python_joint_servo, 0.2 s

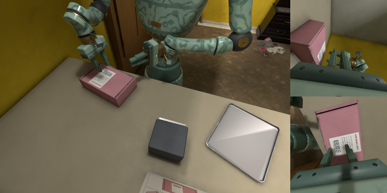R joints 42 11 -36 90 90 -134 0, 482 -84 123, 0 20 -98, 100 3 1, 40. L joints 13 33 -64 115 98 49 -13, 419 44 156, 91 -41 -2, 1 -3 100, 13. Torso joints 371. Base. Camera 775 358 546, -48 -35 -81, -55 84 -3
right.servo_j([0.736, 0.198, -0.626, 1.573, 1.576, -2.335, -0.008])
right.gripper.move(0.040)
left.servo_j([0.230, 0.569, -1.122, 2.005, 1.706, 0.857, -0.219])
left.gripper.move(0.013)
torso.move(0.371)
base.move(0.000, 0.000, 0.000)

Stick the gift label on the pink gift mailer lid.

right.servo_j([0.823, 0.277, -0.644, 1.627, 1.781, -2.438, 0.121])
